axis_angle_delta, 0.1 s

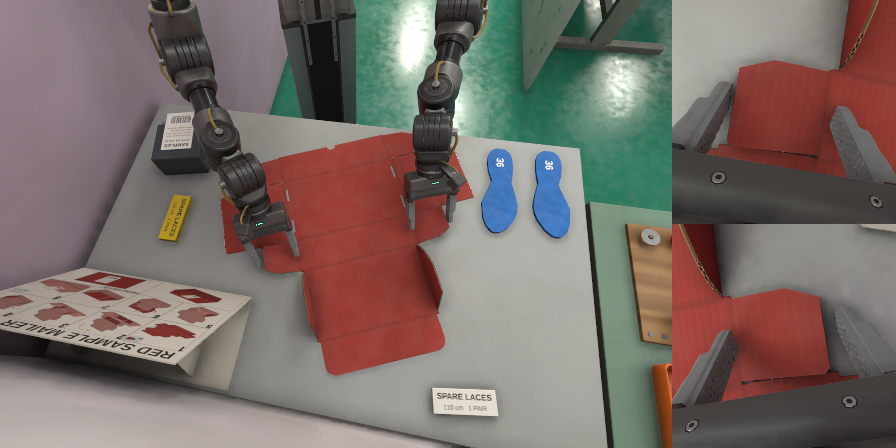R 583 -191 21, 55 11 -83, 11 -99 -5, 80. L 555 173 21, 56 -1 -83, 4 -100 5, 80. Base. Camera 866 -50 798, -40 1 -92, 15 99 -6

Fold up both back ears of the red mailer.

right position: 0.0 1.8 -0.1; rotation: 0.00 0.01 -1.00 0.5
left position: 0.3 -0.9 -0.2
base: 0.0 0.0 0.0
